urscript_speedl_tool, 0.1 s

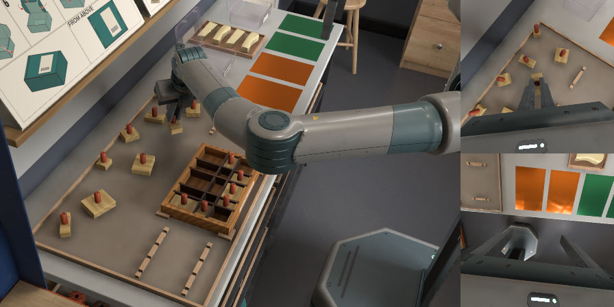R 358 692 1377, 0 100 0, 41 0 91, 128. L -86 868 1119, -17 91 39, 92 0 40, 14. Base. Camera 953, 5 66 75, 100 -8 0

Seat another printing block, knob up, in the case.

speedl(in_tool([0.000, 0.000, 0.000, 0.00, 0.00, 0.00]), a=5) # right
rq_move(0) # right
speedl(in_tool([-0.100, 0.013, -0.121, 0.30, 0.00, -0.60]), a=5) # left
rq_move(255) # left
set_base([0.000, 0.000, 0.00])
